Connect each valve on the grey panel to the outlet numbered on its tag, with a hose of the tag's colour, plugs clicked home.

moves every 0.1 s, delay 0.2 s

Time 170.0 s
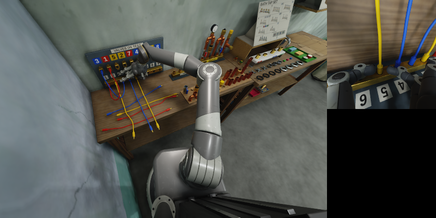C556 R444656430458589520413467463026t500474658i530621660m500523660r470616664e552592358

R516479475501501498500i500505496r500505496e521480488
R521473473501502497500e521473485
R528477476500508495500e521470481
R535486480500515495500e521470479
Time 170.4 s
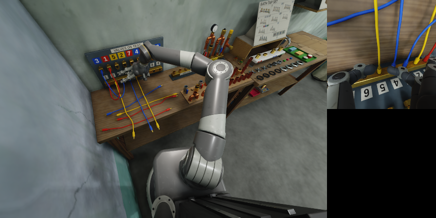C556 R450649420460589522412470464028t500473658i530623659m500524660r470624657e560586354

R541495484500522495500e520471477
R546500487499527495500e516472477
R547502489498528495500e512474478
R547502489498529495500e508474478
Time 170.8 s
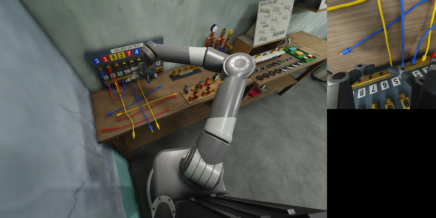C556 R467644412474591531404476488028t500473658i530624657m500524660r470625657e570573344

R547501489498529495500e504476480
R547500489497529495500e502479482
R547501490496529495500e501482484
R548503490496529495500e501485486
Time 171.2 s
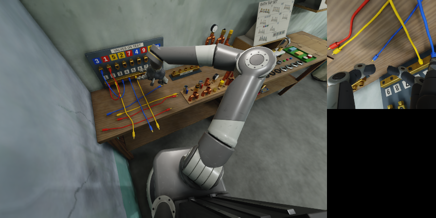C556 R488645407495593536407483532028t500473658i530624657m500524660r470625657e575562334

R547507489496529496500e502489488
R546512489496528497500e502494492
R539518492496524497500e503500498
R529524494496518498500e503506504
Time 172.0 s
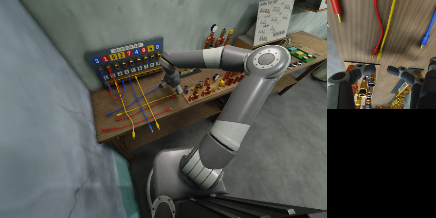C556 R521657399522595520447494585028t500473658i530624657m500524660r470625657e579557328

hold
R499500500
hold
R500500500
hold
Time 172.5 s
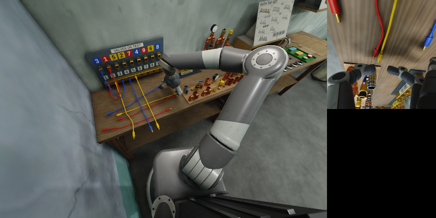C556 R521658399523595520447495585028t500473658i530624657m500524660r470625657e579558329

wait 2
R503508503500503500500
R507516505500507500500
R507519506500507500500
R506518505501505500500
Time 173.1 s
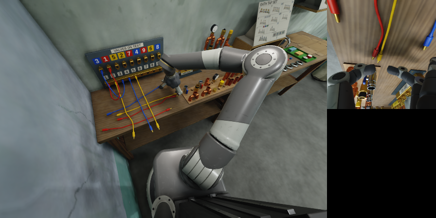C556 R521659400523595520448495586028t500473658i530624657m500524660r470625657e579559330

R503514503501503500500
R500509503500501500500e501508506
R497504505
R494502509
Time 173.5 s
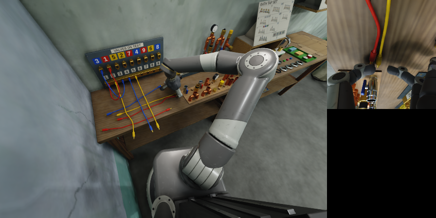C556 R524667402525595518456494590028t500473658i530624657m500524660r470625657e578563333

R491502513
R488502516
R487501517
R488499515t500501499
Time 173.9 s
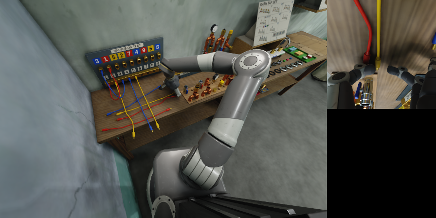C556 R521669406525595518456495590028t500473658i530624657m500524660r470625657e576565337

R492490507501499500500e495500502
R496481497501497500500
R497478490500495500500
R496481488500493500500
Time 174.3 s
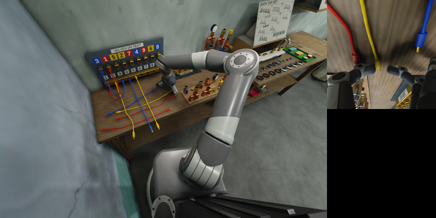C556 R517667411525595518455495589027t500474658i530624657m500524660r470625657e571567340

R497489492
R500496497
hold
hold
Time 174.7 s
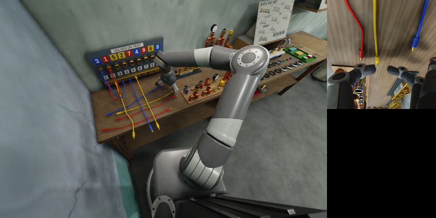C556 R515659408523595520449494586027t500474658i530624657m500524660r470625657e572561336

hold
hold
hold
hold
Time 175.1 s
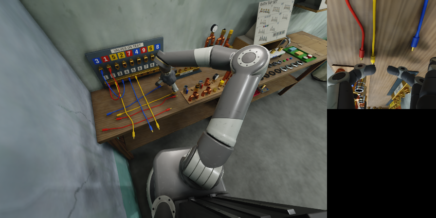C556 R515659407523595520449495586027t500474658i530624657m500524660r470625657e572561336

hold
hold
hold
R503505497500504500500
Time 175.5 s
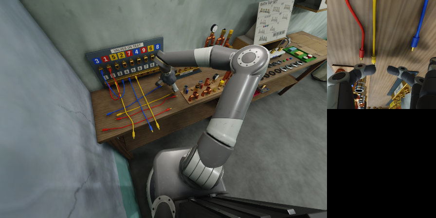C556 R515659407523595520449495586027t500474658i530624657m500524660r470625657e572561336

R506511494500508500500
R506516493500509500500
R506518493500508500500e504510505
R503515497
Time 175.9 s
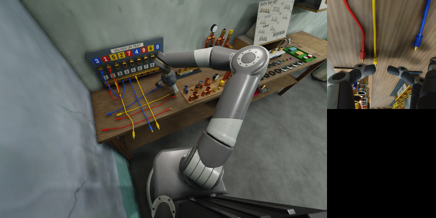C556 R516662406525595519454495589027t500474658i530624657m500524660r470625657e572562336

R500510501
R496505506500500500500
R495503509
R496505509t500499501
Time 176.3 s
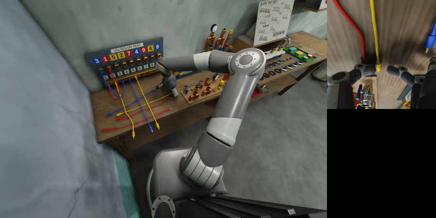C556 R518668405526595517460495592027t500474657i530624657m500524660r470625657e573565338

R497508505
R499510501
R500512499
R500512499t500499502
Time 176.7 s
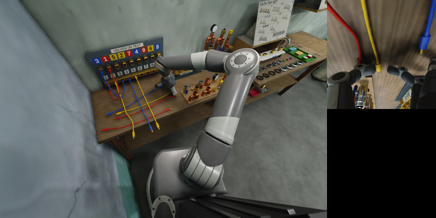C556 R516668408526595516460496592027t500474657i530624657m500524660r470625657e570567341

R500512499502501501500
hold
Rt500498503
hold
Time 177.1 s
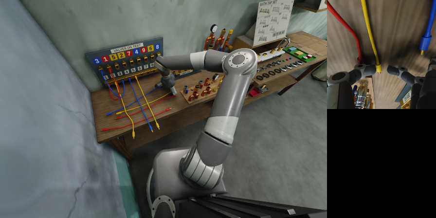C556 R516669408527595514460498592026t500475657i530624657m500524660r470625657e569567342

Rt500497503
R500507499t500497503
R500502499
R499500501504499501500t500497503
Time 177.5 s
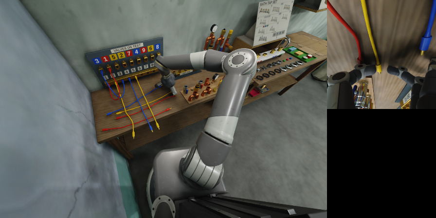C556 R516669408527595513460498592026t500475657i530624657m500524660r470625657e569567342

R497499505503497501500
R494500510502494501500
R493501512502492501500e500506504
R494503509501493500500t500501498e501507504
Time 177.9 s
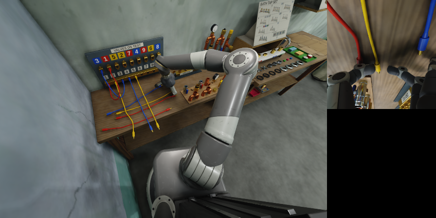C556 R515668409526595515458497591029t500472660i530624657m500524660r470625657e570566341

R496506506501495500500t500502498
R498508503501497500500t500502498
R500507500
R500505499
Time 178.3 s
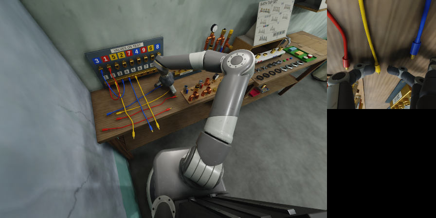C556 R513669413524595519449495586028t500473659i530624657m500524660r470625657e569569343

hold
hold
Rt500502501m500496500
Rt500503501m500495500
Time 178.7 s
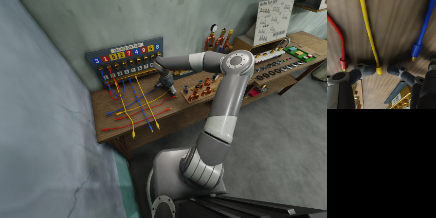C556 R513671413523595520448495585027t500474656i530624657m500524660r470625657e569569343

Rm500495500
Rt500503501m500495500
Rm500495500
Rt500503501m500495500
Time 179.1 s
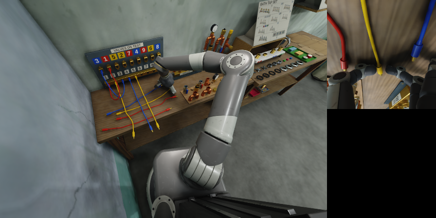C556 R512671413523595520448495585020t500476657i530624657m500519660r470625657e569569343

Rt500498501m500495500
Rm500495500
Rm500495500
Rm500495500
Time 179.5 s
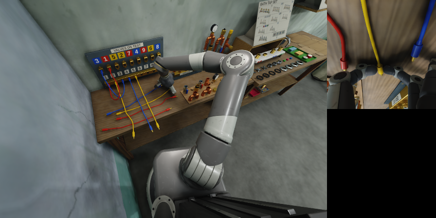C556 R512671413523595520448495585013t500477656i530624657m500514660r470625657e569569343

Rt500502501m500497499r500499501
Rt500507498i500497503m500491494r500494505
Rt500512496i500493506m500485490r500493506
Rt500512495i500493506m500483488r500492506
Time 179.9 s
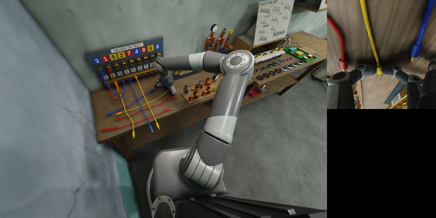C556 R512671413523595520448495585010t500477656i530624657m500510660r470624657e569569343

Rt500513496i500492507m500481489r500492506
Rm500481488r500492506
Ri500491507r500492505
Ri500489508m500480487r500492505
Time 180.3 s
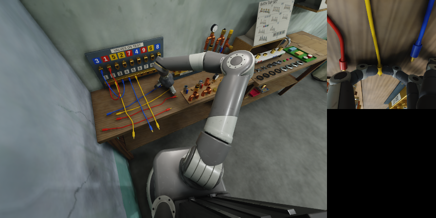C556 R512671413523595520448494585007t500480656i530622660m500510660r470615665e569570343

Ri500488509r500492505
Rr500492505
Rr500492505
Rr500493503
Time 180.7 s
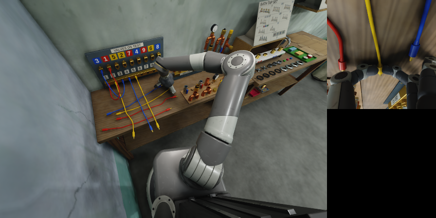C556 R512671414522595522448493585006t500481656i530618663m500510660r470605671e570569343

R503503498
R503500498
R503496498i500491507r500498501
R502487498
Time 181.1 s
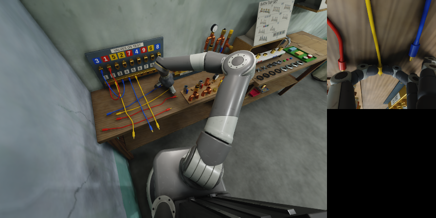C556 R512670413522595522448492585006t500481656i530617664m500510660r470597675e570569342

R501480499
R500484500t500509496m500481488r500498501
Rt500506498i500498501m500486492r500498501
Rt500503499m500490494r500498501
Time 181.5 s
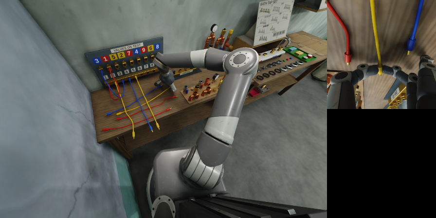C556 R513664413523595520448494585006t500481657i530608670m500510660r470595676e569566341

Rr500499500
Rt500504498i500498501
Ri500497502r500501500
R501497500
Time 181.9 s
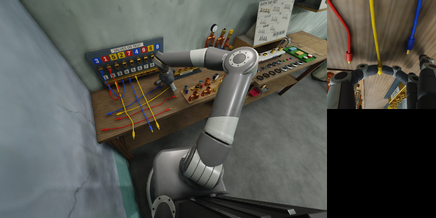C556 R513664413523595520448495585007t500480657i530606671m500510661r470593677e569565340

R507483504503499498500e502491493
R515468509507497495500e502481485
R521462511510495492500i500501499e501475480
R522461512511494491500e501474477
R513458507509491493500e501474475
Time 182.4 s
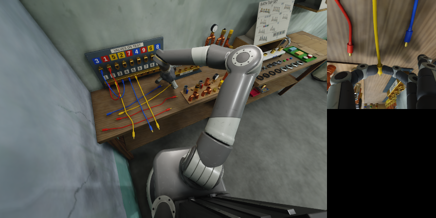C556 R516657415526593525446492584007t500480657i530604673m500510661r470594677e569561337

R502454500506488495500i500498501r500500499e501474473
R493450495504486496500i500497502e500475472
R488449492503486496500t500506497m500488492e501477472
R488449492503486497500t500507496m500486491e502480472
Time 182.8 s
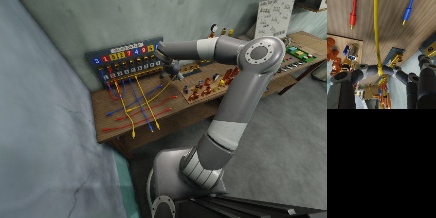C556 R522638418531586542434488574007t500480657i530604672m500510661r470594677e570549326

R488449492503486498500t500509496i500500499m500484490e503483472
R488449492503486498500t500510495i500501499m500482488e504485473
R488449493504485498500t500511494i500500499m500481487e505488475
R488450493504485498500i500496502m500480486e506491478
